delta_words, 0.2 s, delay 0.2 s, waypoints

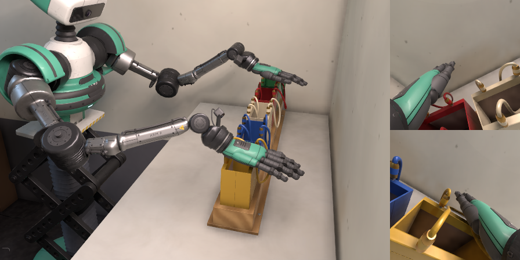R 167 520 809, 31 95 -1, 90 -30 -32, 29, tips 55 104 74, 27 144 96, 4 153 102, -18 145 97, -40 123 85. L 294 454 1265, 28 94 -20, -92 32 21, 29, tips 55 -104 74, 27 -143 97, 4 -153 102, -17 -145 97, -40 -123 85. Base. Camera 641, 0 42 91, 100 1 0

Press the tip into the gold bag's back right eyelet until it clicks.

R right 1 down 24 away 3 tipaway 1 tipright 2 open 1t499500500m500500500r500500500l499500500 L right 4 down 3 near 4 tipaway 0 open 1i500500500m500499500r500500500l500500500 B500500500
